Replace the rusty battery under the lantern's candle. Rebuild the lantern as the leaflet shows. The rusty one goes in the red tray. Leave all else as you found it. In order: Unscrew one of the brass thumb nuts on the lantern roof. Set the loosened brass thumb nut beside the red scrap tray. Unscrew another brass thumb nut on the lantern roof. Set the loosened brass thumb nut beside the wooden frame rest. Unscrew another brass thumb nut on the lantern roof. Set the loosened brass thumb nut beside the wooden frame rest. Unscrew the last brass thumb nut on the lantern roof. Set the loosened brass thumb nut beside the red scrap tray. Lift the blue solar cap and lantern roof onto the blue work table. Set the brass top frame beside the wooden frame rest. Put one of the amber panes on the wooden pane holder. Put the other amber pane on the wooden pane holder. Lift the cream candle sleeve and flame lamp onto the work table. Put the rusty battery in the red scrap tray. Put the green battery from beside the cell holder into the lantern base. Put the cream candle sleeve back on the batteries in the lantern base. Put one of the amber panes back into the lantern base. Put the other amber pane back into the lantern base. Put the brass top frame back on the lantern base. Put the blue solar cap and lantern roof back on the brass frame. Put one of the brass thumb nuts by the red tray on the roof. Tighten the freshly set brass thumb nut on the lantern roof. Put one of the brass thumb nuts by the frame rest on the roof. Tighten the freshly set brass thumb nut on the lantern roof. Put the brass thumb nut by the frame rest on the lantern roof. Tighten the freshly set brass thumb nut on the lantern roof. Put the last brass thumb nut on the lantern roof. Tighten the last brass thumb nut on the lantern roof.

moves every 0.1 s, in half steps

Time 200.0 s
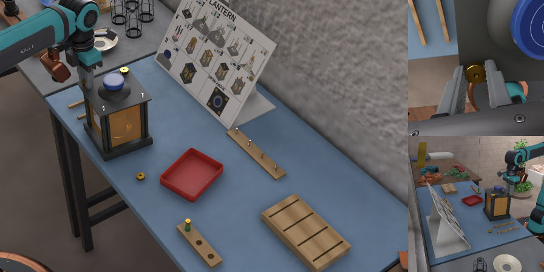C545 R428777576500600500567500426023

hold
hold
R499498499500504500500
R499498499500540500500
R499498499500584500500
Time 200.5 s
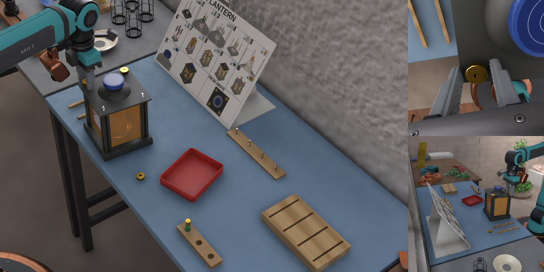C545 R428777576500600500559500419034

R498498499500622500500
R499498497500636500500
R499498497500640500500
R498498498502642500500
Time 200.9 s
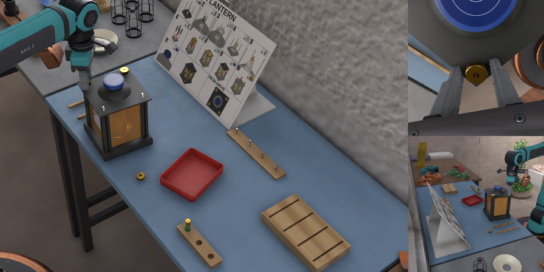C545 R428777576500600500487500401034

R498498498502642500500
R498498499502642500500
R499498498500642500500
R499498498500642500500
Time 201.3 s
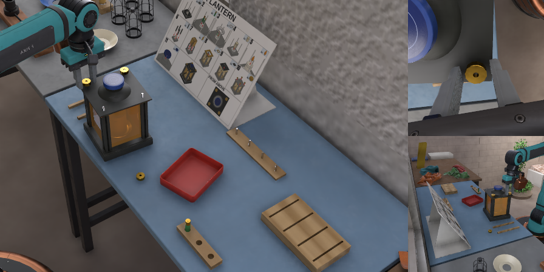C545 R428777576500600500418500442034

R498498499500642500500
R499496497500640500500
R499496497500640500500
R498498498500640500500
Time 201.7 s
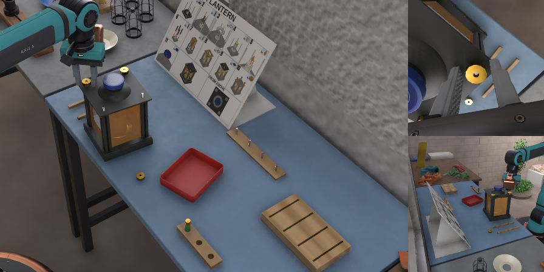C545 R428777576500600500402500520034

R498498498500642500500
R498498499500642500500
R499498498500642500500
R499498498500642500500
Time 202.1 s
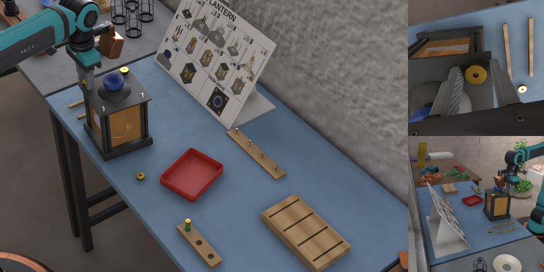C545 R428777576499600500447499585034

R498498499500642500500
R498498499500642500500
R499498498500640500500
R500498498498640500500
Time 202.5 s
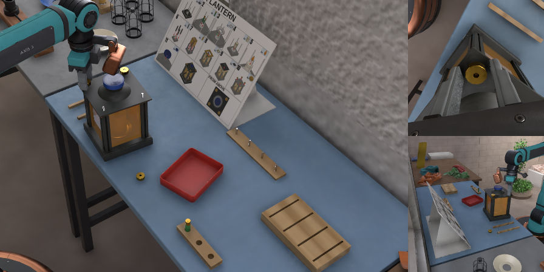C545 R428777576500600501526499597034

R500498498498638500500
R500498500500606500500
hold
R499498499500522500500
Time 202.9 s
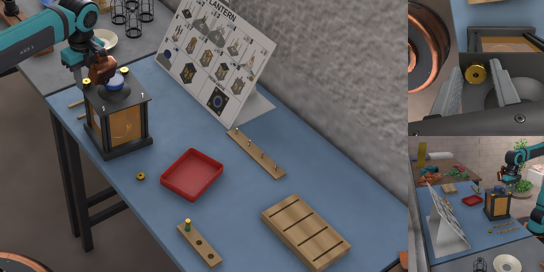C545 R428777576500600501573499568034

hold
R499498499
hold
R499496499500500500466
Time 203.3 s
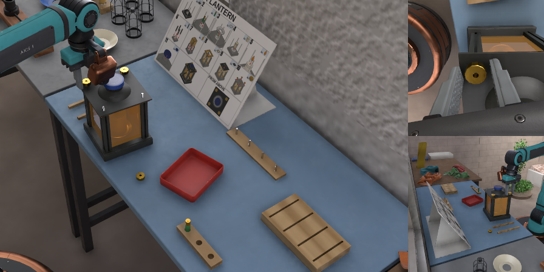C545 R428777576500600500574500568030

hold
R499498499
hold
R499498499500484500500
R499498499500442500500
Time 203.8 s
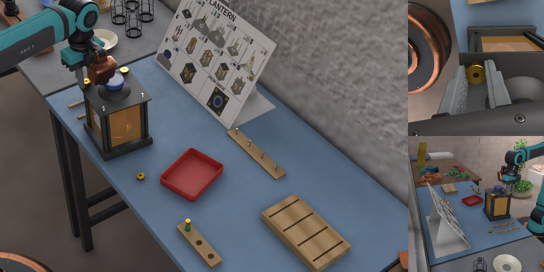C545 R428777576500600500573500569022

R499498499500398500500
R499498499501370499500
R499498498502362499500
R499498498502360499500
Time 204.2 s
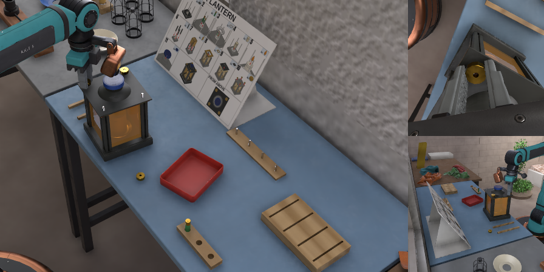C545 R428777576500600500517500599022

R498498498502358498500
R498498498500358498500
R498498500500358498500
R498498499500360500500
